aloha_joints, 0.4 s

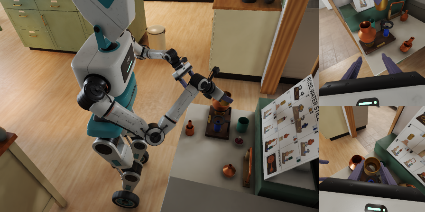R joints 48 5 -36 91 -149 81 7, 618 30 234, 56 43 -71, 62 -79 1, 55. L joints 3 44 -16 130 -141 67 10, 463 192 134, 60 -35 -72, -50 -87 0, 76. Torso joints 388. Base. Camera 472 -871 1050, -16 70 -70, 99 15 -8
[0.047, 0.773, -0.277, 2.276, -2.456, 1.175, 0.180, 0.60, 0.840, 0.093, -0.636, 1.596, -2.605, 1.415, 0.121, 0.43, 0.388, 0.000, 0.000, 0.000]

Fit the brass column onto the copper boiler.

[0.045, 0.773, -0.277, 2.275, -2.456, 1.171, 0.179, 0.60, 0.925, -0.025, -0.757, 1.411, -2.575, 1.303, 0.124, 0.35, 0.389, 0.000, 0.000, 0.000]
